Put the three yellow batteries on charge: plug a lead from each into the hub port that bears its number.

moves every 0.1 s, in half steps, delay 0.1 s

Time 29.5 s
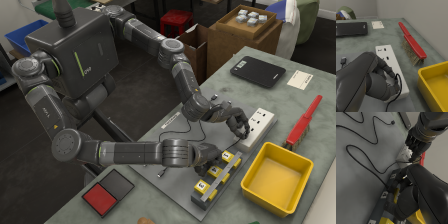C545 R516684366527595485556496582006t520532607i518560608m506545563r490543556l478542551e417645365 L550679398551578462438502421008t515470624i515436625m506457574r490460566l479461560e488640472

R481446509500514500500t498497500m500498507l500499504 L480452539524518503500
R471448508499530501500i500501500m500500506r500499503l501499503 L488456546540528504500
R461462507499546501500t499500499m500500505r500500502l500500502 L493468548550536505500
R454476506500556500500r500500502l501499505e438488461 L498482552555540505500
R452490508501558499500r500500502 L498494555555540505500
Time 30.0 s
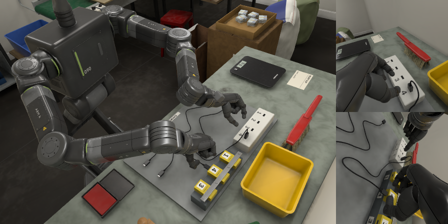C545 R510673367524595480571497570013t518527607i517567607m506543572r490540562l478540555e408642359 L546669407543586474425518436015t515474624i515433625m506457574r490460566l479461560e497633482

R451500506500558500500r500500502 L498500558555538505500
R451504506500558500500r500500502 L498504558555540505500
R451506506500560500500 L497506560554540506500e522472547
R451506506500560500500 L497506560554540506500
R451504506500558500500 L495504558555540505500
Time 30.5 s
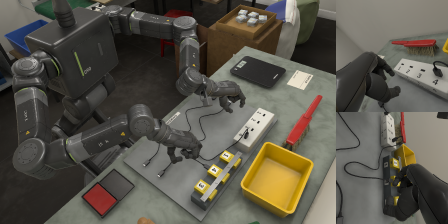C545 R497673368511595470596497526013t518527606i517567607m506543574r490540566l479539559e396642353 L546670422536593505409536480015t515474624i515432625m506457574r490460566l479461560e503628495

R451504503500558500500 L494506557555540505500
R451512503500560500500 L494512557557540506500
R453522503500560500500 L494518557557540506500
R461534504500556500500 L495532553554540506500e507486534
R466544504501550501500e516520512 L493544546553538505500e504492525
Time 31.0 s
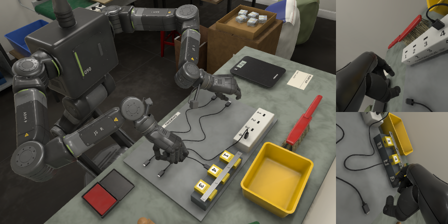C545 R485676368496595468597496476013t518527606i517567607m506543574r490540566l479539559e394645353 L545672438539585536409530529015t515474624i515432625m506457574r490460566l479461560e507622506

R470548503500546503500e518520513 L495550541550536505500e503498517
R473544502499542501500 L494550536545534504500e502502513
R479536502499532501500 L495540528534526504500
R485524502500522500500 L495528520524518503500
R492512500500512500500 L496514510513508501500
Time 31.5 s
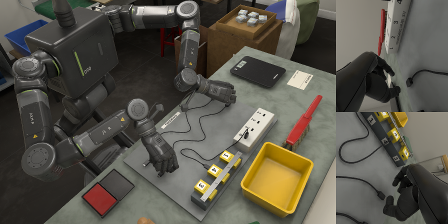C545 R477687369485595472581496441013t518527606i517567607m506543574r490540566l479539559e397650356 L544683448551567554423508563015t515474624i515432625m506457574r490460566l479461560e508621511

hold
R499498501 L499498501500500500500
hold
L499496501
R500504503500502500500 L499502501
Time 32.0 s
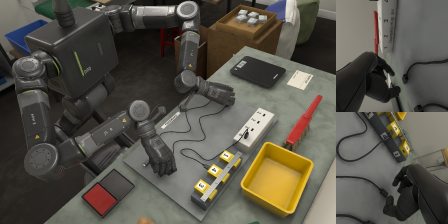C545 R476689369483595473578496437013t518527606i517567607m506543574r490540566l479539559e397651357 L544686449552564556425503566015t515474624i515432625m506457574r490460566l479461560e508622511

R497514503501504501500 L499512501500498500500
R497524503501504501500 L499524501500496500500
R497526503501504501500 L499526501
R499524501 L499526501
R499516501 L499516501
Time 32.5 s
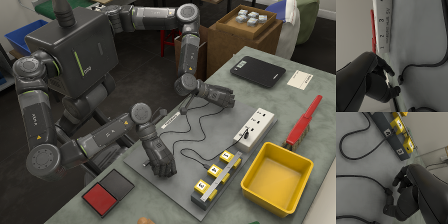C545 R476693369482595474576497435013t518527606i517567607m506543574r490540566l479539559e398653357 L544690449551564557424503565015t515474624i515432625m506457574r490460566l479461560e508625510

R499508501 L499508501
hold
L499502501t501500500
hold
Ri500499501
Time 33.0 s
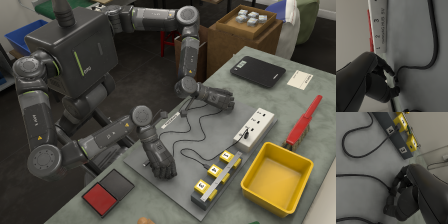C545 R476696369482595475576497435013t517527606i517567607m506543574r490540566l479539559e397654358 L544692449551564557424503565014t513474624i515432625m506457574r490460566l479461560e507626509

Rt500503501i500498501 Lt502497500i500503500
Rt500505500i500495500 Lt502495500i500505500
R499502501
Ri501495500 Lt502495500i501506500
Ri501495500 Lt502495500i501507500
Lt502495500i501507500
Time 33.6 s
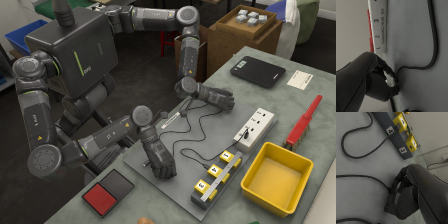C545 R476695369482595475576497435006t517532606i518563608m506543574r490540566l479539559e398654358 L544692449551564557424503565010t513471624i515436626m506457574r490460566l479461560e507626509

Rt500502500i500495500 Lt502495500i501509499
Rt500503500i500495500 Lt501495500i501510499
Lt501494500i501510499
Rt501499500i500499500 Lt501495498i501508497r500500499
Rt501501499i501498499m500500499r500500499l500500499 Lt502491497i502511496m500500497r500500497l501500497
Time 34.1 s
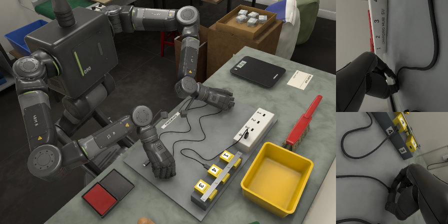C545 R476695369482595475576497435002t517534606i518559608m507543574r490540566l479539559e398654358 L544692449552564557424504565004t514468625i515441627m506457574r490460566l479461560e507626509

Rt501502498i501497498m500500497r500500497l500500497
Ri501496499 Lt502492498m500500497r500500497
Rt500503499m500500497r500500497 Lm500500497r500500497l500500497
Rm500500497r500500497l501501498
Rm500500497l501501498 Lm500500497r500500497
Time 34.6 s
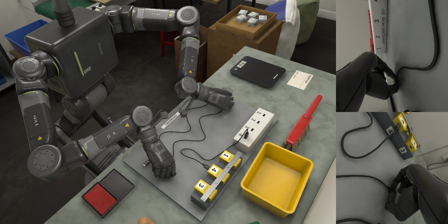C545 R476696369482595475576497435002t518534605i519559607m507543571r490540563l479539556e398654358 L544692449552564557424504565004t514467624i515441627m506456570r490460562l479461556e507626509

Rm500500497r500500497l501501498 Lm500500497r500499497l500499498
Ri500496499m500500497r500500497l500500498
R497496503t501505498i501494498m500500497l500500498 L497494506497498500500t502488497i502515495m500500497
R497484503500498500500t501507497i501493497m500500497r499501498l500500498 L497478506494494500500t502485495i503517493r500499498l500499498
R497468503500488500500i501493497m500501498l500501498 L499458504483486498500t502487496i503515495m500500497
R496452502500472500500t501505498i501495497m500501498r500501498 L500438503467476497500t502491497i502509497m500499498e502478515
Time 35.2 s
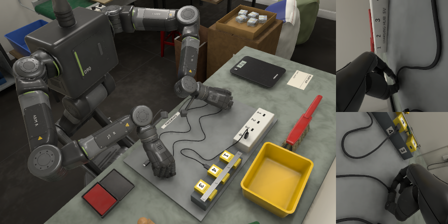C545 R476695369482595475576497435001t518534606i519558608m507543565r490541558l479540553e397654358 L544691449551565556423505564004t514468625i516442626m506456565r490459558l478460553e508626510

R496444502500458500500t500503499i500496499m500501499r500501499 L501430501455468496500t501493498i501507498r499498499e504478525
R497440500499450499500e459462473 L503426500447464495500t501492498i500508497m500499500r499499500e502482521
R503446500500446500500m500500501l500500501e458464475 L507436490445460495500m500500501l500500501
R513454495500444500500t500504498i501496497e461466480 L512446473443460494500r500500501
R521474492501442501500t500505498i501495497m500501500r500501500l500501500e467480486 L515468454445460495500
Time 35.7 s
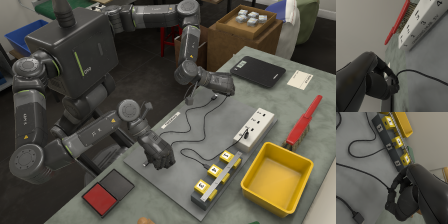C545 R476682369492595469594497465002t517534606i518558608m507544564r490542557l478541552e390646352 L545675448540583540410527535005t514468625i516442626m506455564r490458557l478459552e508621515

R529488486501444499500t501506498i501494497r500501499l500500499e471486490 L519476441446460494500
R535496486501444499500t501507497m500500499 L520482434446460494500t501491498i501509498l501500500
R536500484501444499500i502493496m500500499l500500499 L521484433446460494500t502489497i502510497r500500499
R536498484500444500500t501508496 L520486434445460495500t502488496i502512496m500500499l501499499
R536498484500444500500i502492495 L520486434443462494500t502487496i503514495r500499498
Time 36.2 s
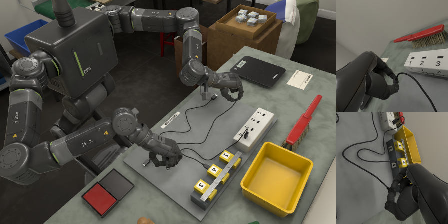C545 R485679366507595470599498514002t518534606i518558608m507545563r490543556l478541551e384642350 L549670432534593510408535486004t514468625i516441626m506455564r490458558l478459552e506626503

R538498486500442500500 L519486436443462494500t502485496i502515495
R536498484501442499500 L519486436443460494500t502484495i502516494m500500499l500500499
R535504483501446499500 L519494438445460492500e469514436
R533514482500450497500 L519506447445460492500e469514442
R529524480499456499500 L517520464449464494500t502485495
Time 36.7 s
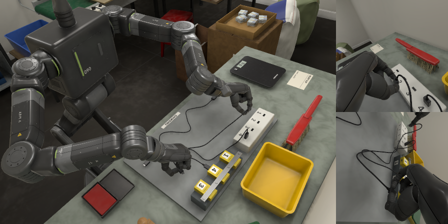C545 R494680361520595477581497559002t518534606i520558608m507545563r490543556l478542551e390642351 L554667414541589477422521441004t514467624i516442626m507455563r490457556l478458551e500631488

R525528482499464499500 L515532481456470495500
R521520486500474500500 L511534494469480496500
R517508488 L506528500483490498500t502489497i502511496
R511500491t501507497i500493496 L499518501t501493498i501507498
R506496497499500499500t501504499i500495498 L497508503t501492498m500500501r500500501l500500501
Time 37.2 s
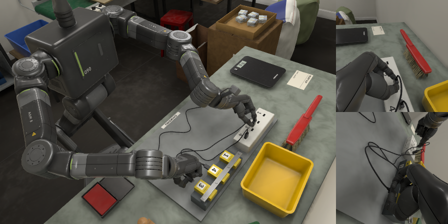C545 R501685357526595484562497578002t518534606i520558608m507545563r490543556l478542551e400645356 L558674407551577460438500422004t514468624i516442626m507455563r490457556l478458551e496637482

Rt500503499i500496498l501500501 L497500503500500500500i501508498
Rm500499501r500500501 Lm500500502r500501501
R497498503m500499502l501499501
L500498503
hold
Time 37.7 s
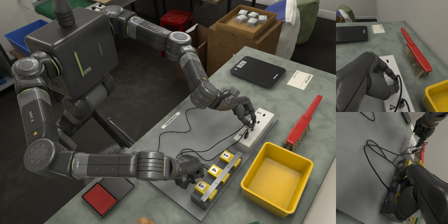C545 R502685356526595483562497578002t518534606i519558608m507544564r490543557l478542552e401645356 L558675407551577460438500421005t514468624i516441626m507455565r490458557l478458552e496638482

Lr500500501l501501501
R503496500 L499502504
R506496497 L499508504
R508496497 L499512504
R507496498 L502510504
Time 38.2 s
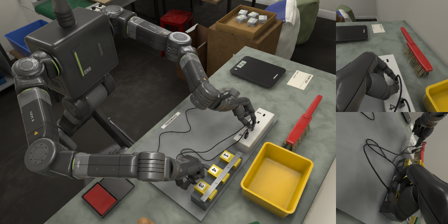C545 R502685355526595483562497578002t518534606i519558608m507544565r490543557l479541552e402645356 L558677407551577460438500421005t514468624i516441626m507455565r490458558l479459553e496639482

R506496500 L503504508
R504496498 L506502511
Rt500505498i501495497 L502502507
Ri501494497m500501499 L497500497
Rt500506498r500500499l500501499 L491500492t500490497i502510497r500500499
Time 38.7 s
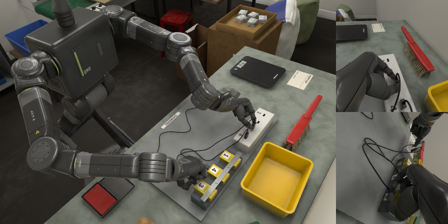C545 R503685355526595483562497578002t518534606i519558608m507544565r490543557l479541552e403644357 L559678408551576460438500422005t515468624i516442626m507455565r490458558l479459553e496640482

Rt500507497i501493496m500501498 L490500490t500489497i502511496m500500499l500499499
Rt500508497i501492496 L494500497t500487496i502513495r500499498
L503500506t502486496i502514495m500500498
Rt499508496 L505498507t502485495i502515494l500500499
Lt503484495i503516495
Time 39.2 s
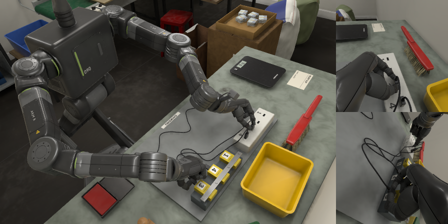C545 R503685355526595483562497578002t519534607i518558608m507545563r490543556l478542551e403644357 L558678407551576460438500421004t514468624i516442626m507455564r490457557l478458552e495640481

Rr499501499
Lt502489497i502511497
Lt502493498i500508497
Lt502492498m500500501r500500501l501500501
R501498499499498501500t500514493i503487492m500499501r500500501l500500501 Lt502487497i501512496m500500502
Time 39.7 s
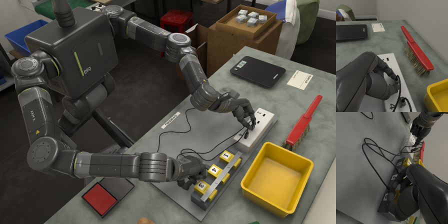C545 R503685355526595483562497578002t518534606i518558608m507545563r490543556l478542551e403644357 L558678407551577460438500421004t514468624i516442626m507455563r490457556l478458551e495640481

R500498500499496501500t501520488i504481487 L501500501t503481494i503518493m500500501
R501498499500492500500t501521487 L503500503497500503500t502480493i503519493r499500500
R504498496500492500500i504480486r500500499l501500500 L504504504495500506500i503520492m500500499r499500499l500500499
R505498494500494500500i504480486m500501499 L503506506492500506500t503477491i505524490
R508500494 L503508506492500506500t502479492i504522491m500500499
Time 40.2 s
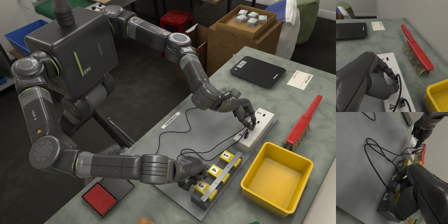C545 R503685354527595485558497582002t519534606i519558608m507544564r490543556l478542552e405644358 L559678407549577459438497421003t515467624i515442626m507455564r490457557l478458551e495640482

R510500493l500500499 L501510501499500501500t503476491i505526489
R511500491 L500512497507500495500t503472488i506529486
R508500491 L498512496514500491500t503469486i505533483
R507500493 L496512496517500488500t504465483i507536480
L497514497t504463481i508539478
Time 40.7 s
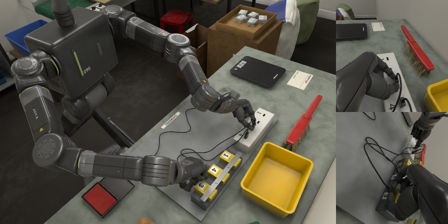C545 R504685354527595485557497582002t519534606i519558608m507545563r490543556l478542551e407644359 L558679407551576461438501421002t516466624i516442626m507455563r489457556l478458551e495641481

L501516499501500499500
L504516501495500506500i508539477
L504518504493500507500
hold
L504512501499500504500
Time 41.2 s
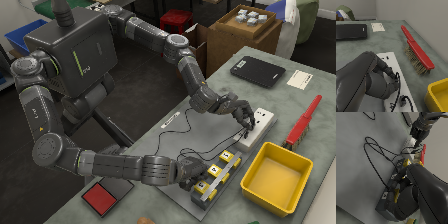C545 R504685354527595485557497582002t519534606i519558608m507545563r490543556l478542551e407644359 L558680407552576460438501421002t516465624i516441626m507455563r489457556l478458551e494641480

hold
hold
hold
R504498496 L501508501
R501498499 L500504503
R500498500 L500498503
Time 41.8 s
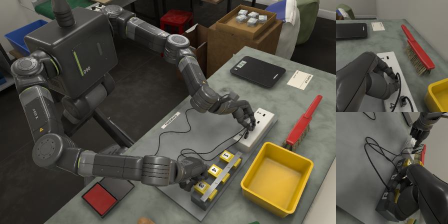C545 R504685354527595485557497582002t519534607i519558608m507545563r490543556l478542551e407644359 L558680407551576460438500421002t516465624i516441626m507455563r489457556l478458551e494641481

R497498503 L500494503
Le501490499
Lt503467484i507537479r500499499
Lt502474489i506530485m500499499l500499499
Lt501482494i504523491m500499498r500499498
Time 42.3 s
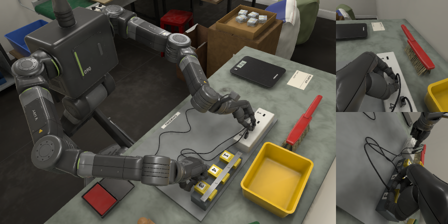C545 R504685354527595485557497582002t519534607i519558608m507545563r490543556l478542551e406644358 L558680407550577460438500421002t514465624i516441626m507455563r490457556l478458551e495640481

Rt500520488i504481487 Lt501483494i504521491r500500499
Rt500510494i502490494 Lt501491497i502511496m500501500
Rt501500500i500499500 Lt500499500i499500500m500501501r500500501l500501501
Rt500499500i500501500 Lt500499499i496498500
Rt500498500i499502500 Lt501500499i499497500m500500501
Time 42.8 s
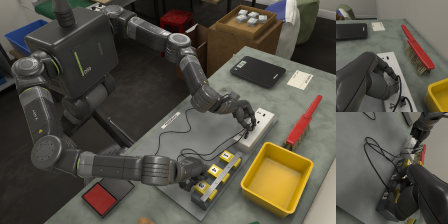C545 R504685354527595485557497582002t519534607i519558608m507545563r490543556l478542551e406644358 L558679407550577460438500421005t514469624i517441626m507455562r490457555l478458550e495640481

Lt501500499i499498499
Rt500499500 Lt501501500i499497500
R499498504 Lt500503500i498497500
Li499497500
Rt500501500 Lt500501500m500500501r500501501l501500501
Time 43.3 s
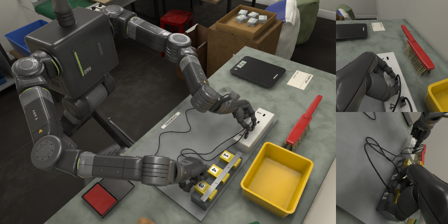C545 R504685354527595485557497582005t519532607i518560608m507545563r490543556l478542551e406644358 L558679407551577460438500421010t514471624i515437626m507455563r490457556l477458551e495640481

Lt500498500m500500504r500502504l501502503
Li500501500m500501504r500503506l501501502
Lm500501507r500501504l501502505
Lt501499501m499500505l500500504
R499496504t500498500i500502500 L497496503t501503500i500498499m499499504r500500502l500501503
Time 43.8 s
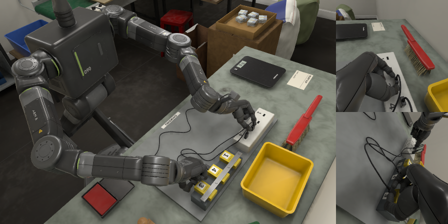C545 R504685354527595485557497582005t519533607i518560608m507545563r490543556l478542551e406644358 L558679407550577460438500421008t514470624i515436626m507456569r490459561l478461555e495640481

R496488504t499494501i499507500m500499505r500499502l500499501 L493486507t501505500i500496499m500500502l500500502
R495476506m500499506r500498506l501498505 L486474515m500500502r500500502
R489460509t499496500m500500506r500499505l501498504 L478460523508506500500m500500502r500500502l501500502
R483452512500506500500t499499499m500500506r500499503l501498506 L473452532518514501500m500500502r500500502
R474450519500522500500m500499505r500498504e458478475 L473454541533524503500r500500502
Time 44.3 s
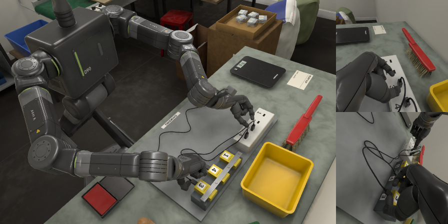C545 R503680355527595485558497582013t518527607i517567608m507545569r490541561l478540555e404643357 L555674410550578462436503423015t515474624i515433625m506456573r490459564l478461558e497639485

R466458525500540500500m500499504l500500504 L476466546544530505500l500500501
R459470530500550500500l500500502 L476478549551536504500r500501501e523464543
R456480533500554500500r500500502 L475488553553538505500e520468546
R453492536500554500500l501500501 L475498556553538505500e519474547
R452500537500554500500r500501501 L474502558551536506500
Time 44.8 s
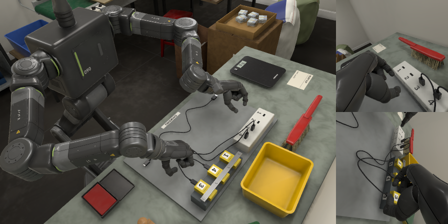C545 R493672360519595475583497555013t517527606i517567608m507544574r490539565l478539559e391638351 L549668422539590483417527450015t515474624i515433625m506456574r490460566l478461560e504631496

R450506536500554500500r500501501 L471504558553536505500
R452504534500552500500 L471504555551536504500
R450506536500552500500 L471506555551538504500
R450508536500554500500 L471506558553538505500
R452508534500556500500 L471506558551536506500e506470538
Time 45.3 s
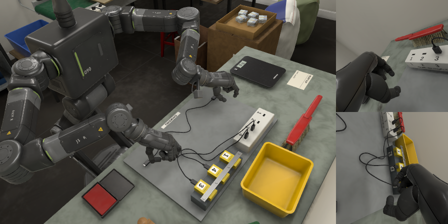C545 R480674369507595469599497513013t517527606i517567608m507544574r490540566l479539560e382637349 L542670437536592513407537495015t515474624i515433625m506456574r490460566l478461560e507626507

R455508534500554500500 L472508556551536506500
R457518531500554500500 L472516553553538505500
R460528528500552500500 L472526551553536505500
R467536524499546501500 L475536545548534504500
R471540520500540503500 L477542539545534504500
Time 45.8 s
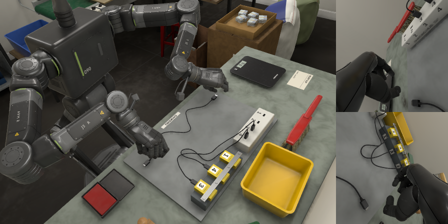C545 R469679376494595469594496467013t517527606i517567608m507544574r490540566l479539560e386641350 L535674452541581541412525539015t515474624i515433625m506456574r490460566l478461560e508620516

R475542518500538503500 L479548535544532505500e500496508
R477540516500534500500 L480546533540528504500
R482530513500528500500 L483534525530522503500
R486522509499520501500 L488524519523516502500
R492510506499510501500 L493510510
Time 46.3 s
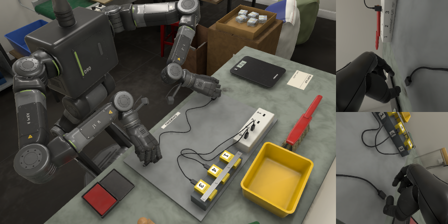C545 R464688380485595473581496442013t517527606i517567608m507544574r490540566l479539560e392648354 L531684460551566554424506565015t515474624i515433625m506456574r490460566l478461560e509620519

L497504503
hold
hold
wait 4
L499498499
hold
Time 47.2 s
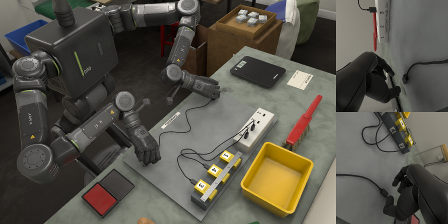C545 R463689380483595472580496440013t517527606i517567608m507544574r490540566l479539560e393650355 L531685460552565555425503566015t515474624i515433625m506456574r490460566l478461560e509621519

hold
hold
R499508501501506499500 L497508503500498500500
R499518501501510499500 L497520506500496500500
R499526501501510499500 L499528504501496499500
R499526501500506500500 L497526503
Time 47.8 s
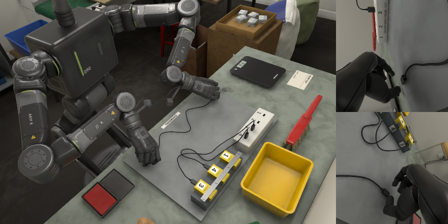C545 R463691380483595474577496437013t517527606i517567608m507544574r490540566l479539560e394651355 L531687460552565556425503565015t515474624i515433625m506456574r490460566l478461560e509622518

R499520501 L499520501500498500500
R499512501 L499514501
R499506501
hold
hold
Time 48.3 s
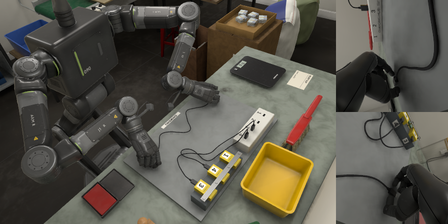C545 R463695380483595474576496435013t517527606i517567608m507544574r490540566l479539560e394653356 L531692460551564557423503564015t514474624i515433625m506456574r490460566l478461560e508625516

Rt500505500i500495500 Lt502496500i500503500
hold
Ri501495500 Li500503500
Ri501495500 Lt502495500i500504500
Ri501495500
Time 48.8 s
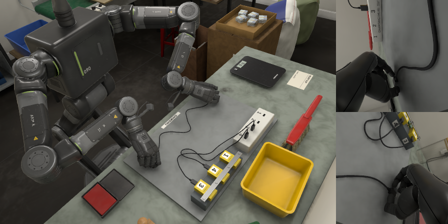C545 R463695380483595474576496435007t517532606i518564608m507544574r490540566l479539560e394653356 L531692460551564557423503564013t513473624i515434625m506456574r490460566l478461560e508625516

Rt500501500i500495500 Lt502495500i500504500
Rt500502500i500495500 Lt502495500i501505500
Rt500503500i500495500 Lt502495500i501505500
Rt501503500i501495500 Lt502494500i501506500
Rt501500499i500499499 Lt502494500i501507500
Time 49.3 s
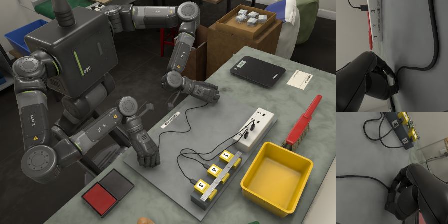C545 R463695380483595474576496435002t517534606i518559608m507544574r490540566l479539560e394653356 L531692460551564557423503564007t514469625i515438626m506456574r490460566l478461560e508625516

R494502503t501502498i501497498m500500498r500500498l500500498 Lt501494500i501508500
Rm500500497r500500497 Lt502496499i501506498
Rt500503499m500500497l501500497 Lt502492497i502510496m500500498r500499498l501500498
Ri500496499m500500497r500500497 Lt502491497i502511496m500500497r500500497
Rm500500497r500500497l501501497 Lt502489497i502512496l501500497
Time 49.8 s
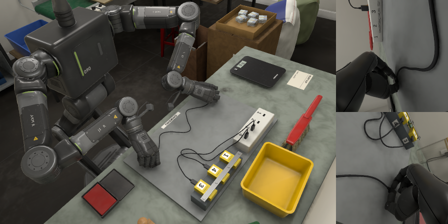C545 R463696380483595474576496435002t518534605i519559607m507544571r490540563l479539557e394653356 L531692460551564557423504564004t514467625i515440626m506456573r490460565l479461559e508625516

Rm500500497 Lt502490498i502512497m500500497r500500497
Rm500500497r500500497l500500498 Lm500500497r500500497l500500497
Rm500500497r500501497l500500498
Lm500500497r500500497l500499498
R497498503t501504499i501495499m500501498l500501498 L497500506t502489497i502514496m500500497l500499498
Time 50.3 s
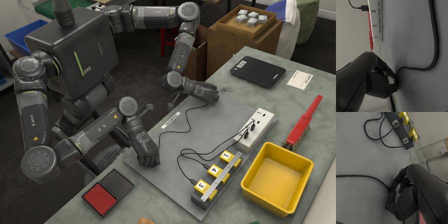C545 R463696380483595474576496435002t517534606i518559607m507544566r490540559l479540554e394653356 L531692460551564557424504564003t514466625i515440627m507456569r490460561l479461555e508625516

R497486503500496500500t500506497i501493497r500501499e500488494 L497486506497498500500t502484495i503518494m500500497r500499498
R497470503500490500500t501507497m500501498r500501499e495478490 L499470504490492499500i503519493m500500497r500499498l500499498e500482508
R496450502500472500500r500501499l500501499e479464481 L500446503474482498500t502485495i503516494m500500497
R497438503500454500500t500504499i501495498r499501499 L500434503460472496500t502490497i502512496r500499498l500499498
R507434504500442500500t500503499i501496498 L503428503450464495500t502491497i502510497l500499499
